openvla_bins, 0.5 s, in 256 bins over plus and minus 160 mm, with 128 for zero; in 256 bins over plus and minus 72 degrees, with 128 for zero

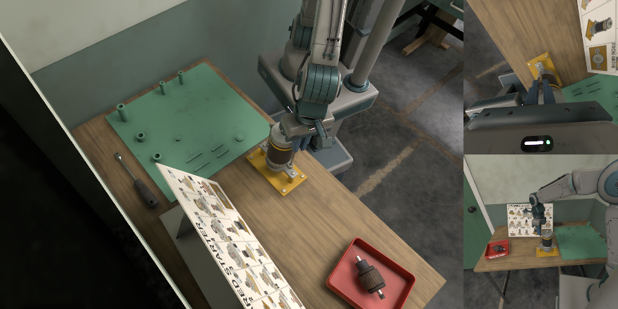R 168 -21 863, -1 52 85, -95 25 -17, 9. Camera 910, 1 -52 -86

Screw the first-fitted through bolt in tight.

132 125 130 129 84 55 0
